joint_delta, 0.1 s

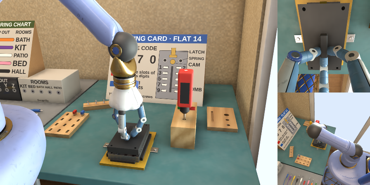R joints -12 60 -55 125 84 48 19, 372 -203 822, 5 2 -100, -52 -86 -4, 11, tips 0 -13 146, 13 7 146, -10 6 146. Torso joints 584. Base. Camera -249 -402 1197, 90 23 -36, 24 -97 -4

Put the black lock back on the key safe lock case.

R505505506498507497495489t500514493i483488488m516490490
